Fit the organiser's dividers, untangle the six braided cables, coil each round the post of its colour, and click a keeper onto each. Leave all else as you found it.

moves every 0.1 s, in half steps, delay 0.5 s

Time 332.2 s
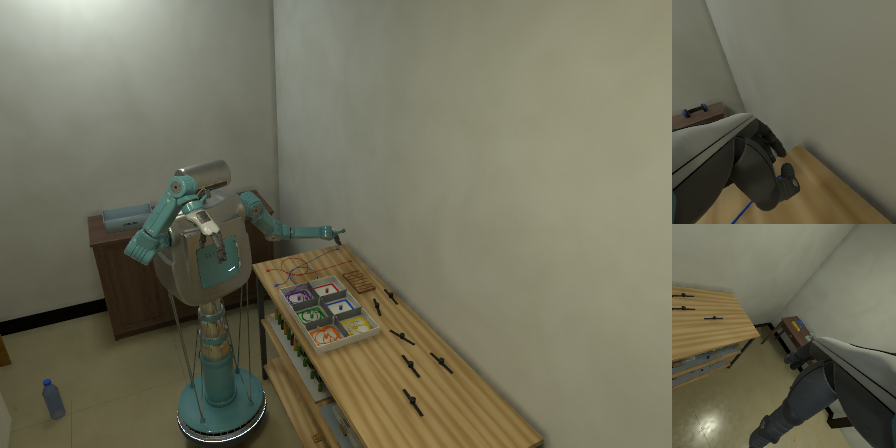C527 R409691568500600500573500431096t515488623i521606624m504606625e347700585 L515833836546585525530511405005t518467606i518439608m506456574e430788783

L501524498
L503514499
L501506498
hold
L500502500
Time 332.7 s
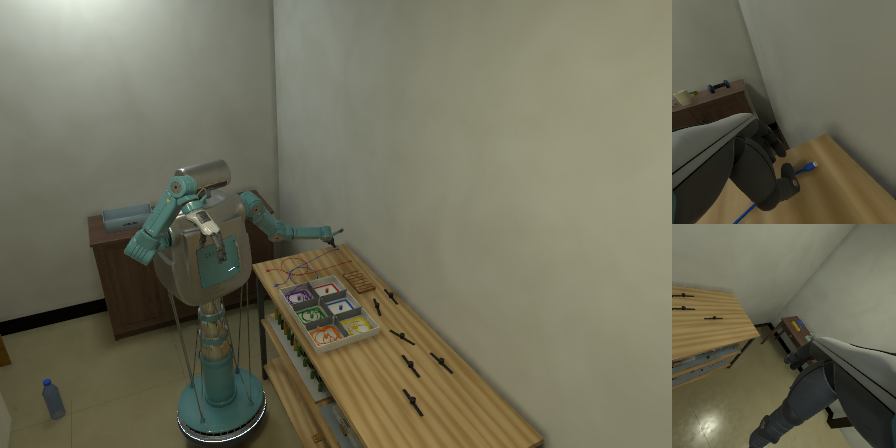C527 R409691568500600500573500431096t515488623i521606624m504606625e347700585 L508844842541588524546503411005t518467606i518439608m506456574e434787781

hold
hold
hold
hold
hold
L500504500
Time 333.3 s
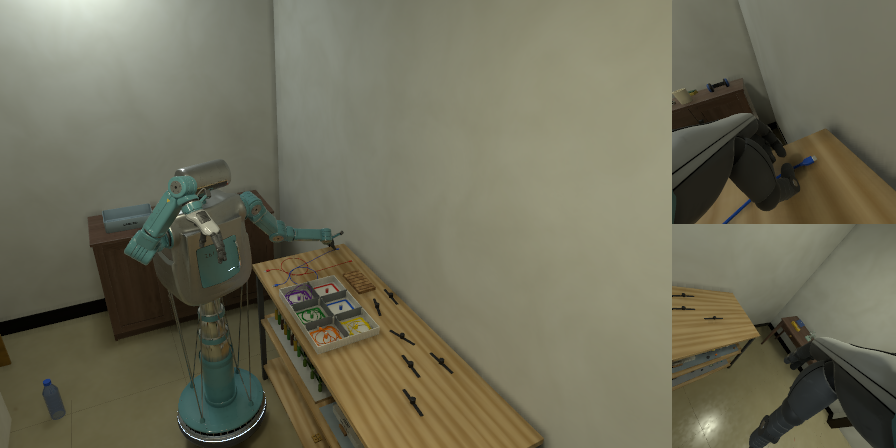C527 R409691568500600500573500431096t515488623i521606624m504606625e347700585 L508846842541588524545503411005t518467606i518439608m506456574e435787781

L501510498500498500500
L501512498
L498512499500498500500
L498512499
L498512499
L500512500
L500510500
L500510500
